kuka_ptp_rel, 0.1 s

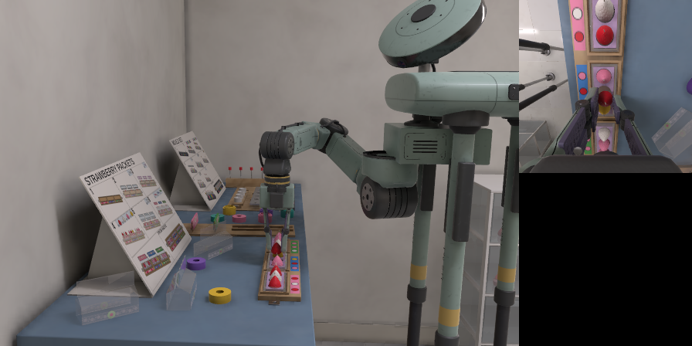R joints 74 107 -70 142 116 -89 -20, 501 10 68, 0 0 -100, 100 0 0, 23. Torso joints 592. Base. Camera 468 1220 447, 6 -98 -16, -100 -6 1

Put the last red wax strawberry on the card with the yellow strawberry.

PTP_REL {A1 0.08, A2 -0.12, A3 -0.17, A4 0.33, A5 -0.22, A6 0.15, A7 0.18}
GRIP(18.8)
